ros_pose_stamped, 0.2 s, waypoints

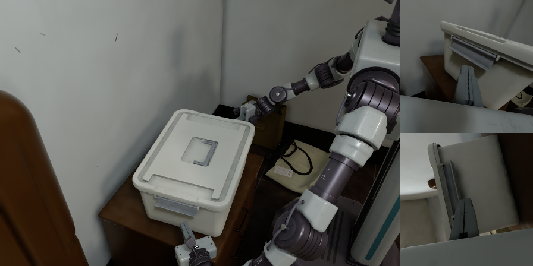R 529 -77 125, 42 91 0, -1 0 -100, 0. L 486 435 141, 72 -70 -4, -70 -72 -1, 0. Camera 161 1020 1072, 32 -69 -65, -91 -41 0
right_pose: {position: {x: 0.5292, y: -0.0769, z: 0.1251}, orientation: {x: -0.690, y: 0.156, z: -0.151, w: 0.690}}
right_gripper: {position: 0.0000}
left_pose: {position: {x: 0.4863, y: 0.4347, z: 0.1410}, orientation: {x: 0.667, y: -0.274, z: 0.643, w: 0.256}}
left_gripper: {position: 0.0000}

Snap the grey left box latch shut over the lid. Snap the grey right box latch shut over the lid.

right_pose: {position: {x: 0.5306, y: -0.0727, z: 0.1203}, orientation: {x: -0.691, y: 0.153, z: -0.148, w: 0.690}}
left_pose: {position: {x: 0.4833, y: 0.4282, z: 0.1212}, orientation: {x: 0.660, y: -0.255, z: 0.658, w: 0.259}}
